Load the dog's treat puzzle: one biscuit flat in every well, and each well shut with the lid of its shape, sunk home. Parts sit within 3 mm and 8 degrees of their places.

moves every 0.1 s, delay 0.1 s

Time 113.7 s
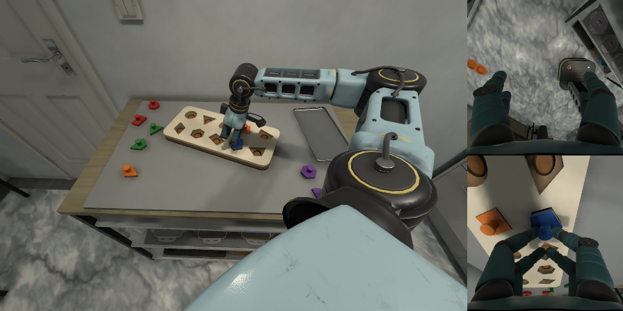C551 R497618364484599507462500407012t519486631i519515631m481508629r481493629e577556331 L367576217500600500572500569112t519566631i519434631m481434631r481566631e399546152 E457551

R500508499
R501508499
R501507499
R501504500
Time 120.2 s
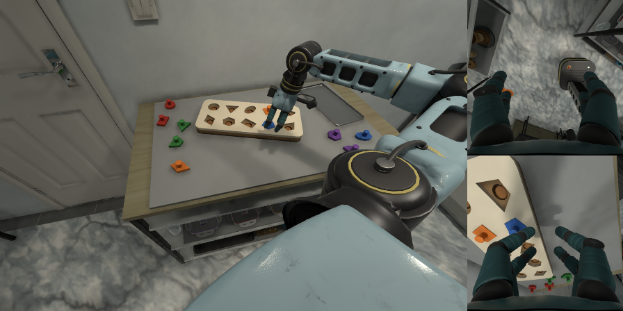C551 R536607371483598505468500405029t519478631i519523631m481522631r481477631e596549313 L367576217500600500572500569112t519566631i519434631m481434631r481566631e399545152 E457551

R587499514500496499500
R587499514500496500500
R587499514501496500500e508501484
R586501514501496499500
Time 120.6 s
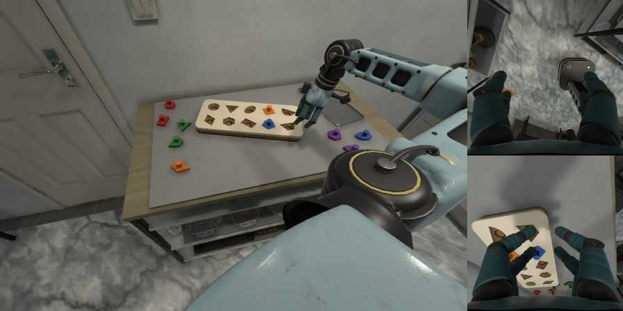C551 R562607376482598504473499404029t519478631i519523631m481522631r481477631e601548304 L367576217500600500572500569112t519566631i519434631m481434631r481566631e398545152 E457551

R584508513501496499500
R578516512500496499500
R561524509
R542529506
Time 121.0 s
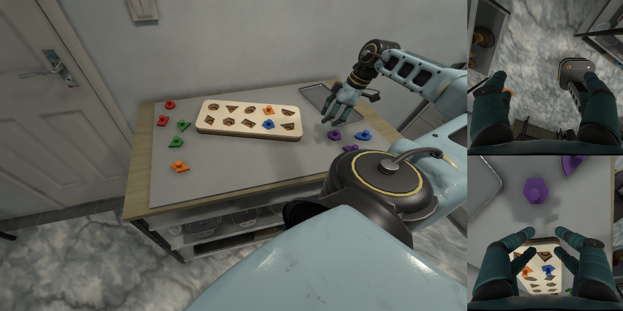C551 R587610381482598503477499403029t519478631i519523631m481522631r481477631e602549302 L366576217500600500572500569112t519566631i519434631m481434631r481566631e398546152 E457551

R523523503501499498500
hold
R503506500
hold
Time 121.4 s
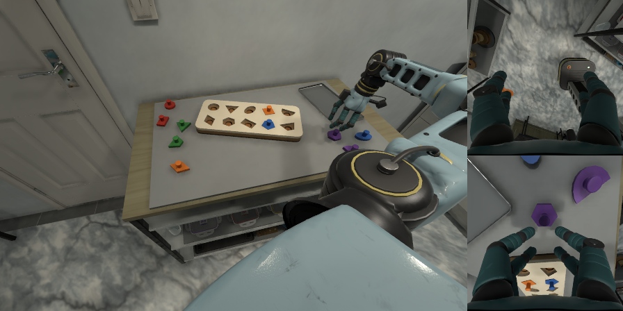C551 R595617382483598504479500402029t519478631i519523631m481522631r481477631e601550304 L366576217500600500572500569112t519566631i519434631m481434631r481566631e398546152 E457551

hold
R500500499500500500500
hold
R500501499
R500509500
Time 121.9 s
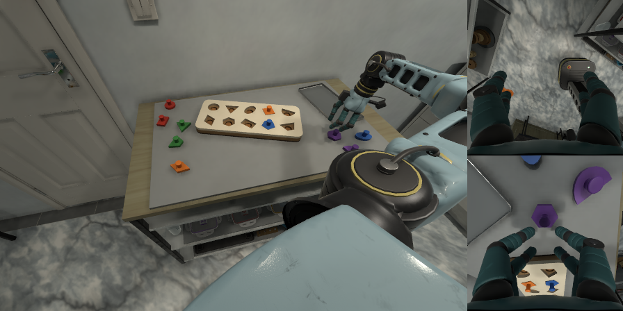C551 R595617382483599504479500402029t519478631i519523631m481522631r481477631e600550305 L366576217500600500572500569112t519566631i519434631m481434631r481566631e398545152 E457551

R500518500
R500525500
R500525500i500499500m500499500e498507504
R500520500t500503499i500494498m500494498r500506498
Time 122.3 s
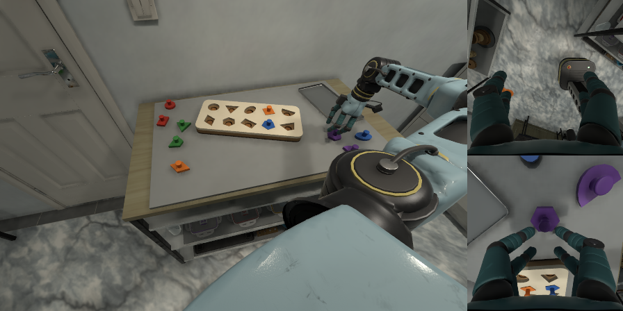C551 R595624382483598503479500402029t519478631i519523631m481522631r481477631e600550306 L366576217500600500572500569112t519566631i519434631m481434631r481566631e398545152 E457551

R500513499t500504500i500495500m500495500r500505500
Rt500510500i500495500m500495500r500510500
Ri500496501m500496501r500503501
Rt500504500i500496500m500496500r500504500
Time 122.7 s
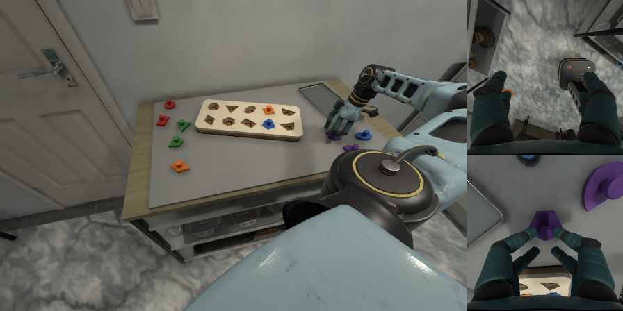C551 R595627382483599504479500402017t519484631i519518631m481517631r481484631e599551307 L366576217500600500572500569112t519566631i519434631m481434631r481566631e398545152 E457551

Ri500495500m500495500r500503500
Rt500502499i500495498m500496498r500504498
R500497499t500504499i500494498m500495498r500506498
R500487499
